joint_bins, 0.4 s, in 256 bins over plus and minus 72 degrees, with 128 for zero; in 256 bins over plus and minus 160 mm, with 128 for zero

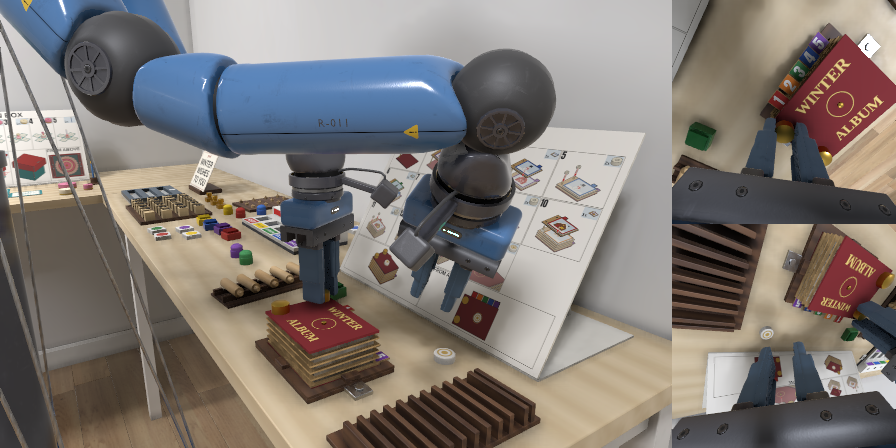R joints 12 36 55 28 -103 -73, 604 -226 114, -11 49 -86, -88 35 32, 24. L joints -41 27 68 0 -95 -168, 471 -121 69, 0 0 -100, -48 -88 0, 21. Torso joints 794. Base. Camera 532 -716 317, -6 96 -26, 100 6 -2

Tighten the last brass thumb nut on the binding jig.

128 128 128 128 128 128 64 128 128 128 128 128 127 99 128 128 128 128
